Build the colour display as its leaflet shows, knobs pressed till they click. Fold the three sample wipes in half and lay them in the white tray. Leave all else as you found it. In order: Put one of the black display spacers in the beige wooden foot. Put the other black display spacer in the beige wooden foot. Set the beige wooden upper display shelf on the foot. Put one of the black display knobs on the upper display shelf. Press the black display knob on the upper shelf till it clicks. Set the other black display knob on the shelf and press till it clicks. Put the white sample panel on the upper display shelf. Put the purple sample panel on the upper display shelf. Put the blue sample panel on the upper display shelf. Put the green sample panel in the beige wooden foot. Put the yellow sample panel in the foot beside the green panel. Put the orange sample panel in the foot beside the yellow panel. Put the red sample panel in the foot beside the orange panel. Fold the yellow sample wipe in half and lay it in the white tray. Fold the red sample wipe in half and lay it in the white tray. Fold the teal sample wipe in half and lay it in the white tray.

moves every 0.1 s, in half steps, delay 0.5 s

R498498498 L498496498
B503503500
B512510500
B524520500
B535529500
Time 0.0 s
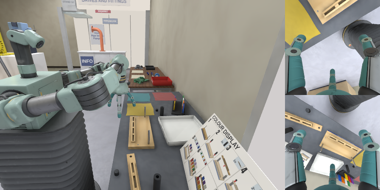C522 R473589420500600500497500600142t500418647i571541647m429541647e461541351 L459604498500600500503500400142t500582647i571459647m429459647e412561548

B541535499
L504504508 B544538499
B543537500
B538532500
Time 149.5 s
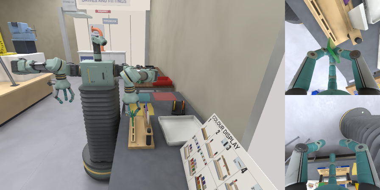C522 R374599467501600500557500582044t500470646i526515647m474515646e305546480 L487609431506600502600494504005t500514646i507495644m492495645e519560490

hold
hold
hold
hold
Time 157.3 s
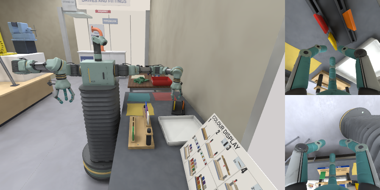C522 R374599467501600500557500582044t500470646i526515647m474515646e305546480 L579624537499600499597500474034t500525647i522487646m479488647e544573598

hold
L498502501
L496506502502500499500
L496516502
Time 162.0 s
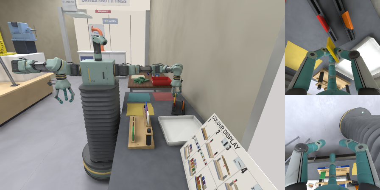C522 R374599467501600500557500582044t500470646i526515647m474515646e305546480 L578614537500600500596500474005t500513647i507494645m493494645e545570598

L407458415500488500500t500484491i498510496m503511495
L405458416500488500500
L404458414498488501500
L404458414498488501500
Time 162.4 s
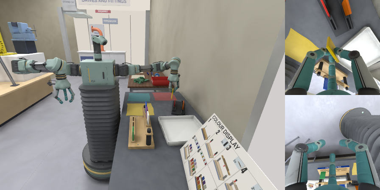C522 R374600466501600500557500582044t500470646i526515647m474515646e305546480 L567602526500600500598500478005t500513647i508494645m493494645e547564592

L406460413498488501500
L404462414500488500500
L404466414500488500500i498509497m502512496
Re502502499 L401468413500490500500e488490372
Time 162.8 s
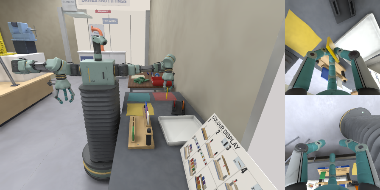C522 R374600467501600500557500582044t500470646i526515647m474515646e305546480 L553596512501600501599499485005t500513647i508494644m493494645e551563580

L401474413500490500500e482478377
L402476410499492498500e475466382
L402482410501494497500e469464382
L401486411500494496500e462458386
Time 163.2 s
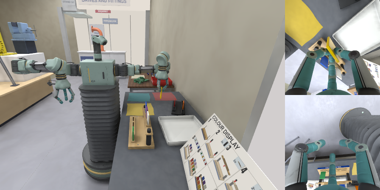C522 R374600467501600500557500582044t500470646i526515647m474515646e305546480 L538590498501600500600499491005t500513647i508494644m493494645e553562562

L401492411500494496500e455462386
L401494411498494496500e449460391
L401496411498494496500e440460391
L401498411500492496500
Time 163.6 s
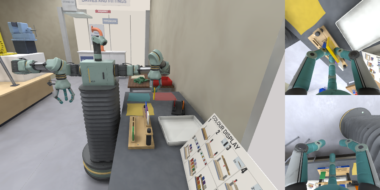C522 R374600466501600500557500582044t500470646i526515647m474515646e305546480 L523587484501600501600499497005t500513647i508494644m493494645e550560542

L401504411500492496500
L405516416500492496500
L422546430
L442580449
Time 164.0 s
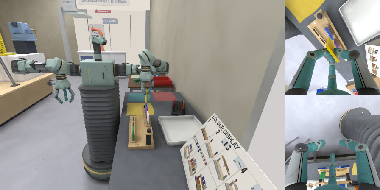C522 R374599466501600500557500582044t500470646i526515647m474515646e305546480 L508586469504600501600497500005t500513647i508494644m493494645e544553524

L467606471
L483622488
L495628498
L499628503
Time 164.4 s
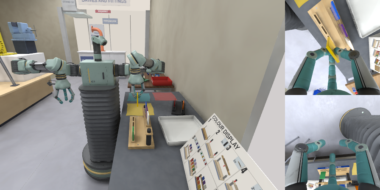C522 R374600466501600500557500582044t500470646i526515647m474515646e305546480 L491588453506600502600494504005t500513647i508494644m493494645e531550504

L499618503
L499604503
L499582503
L499560503
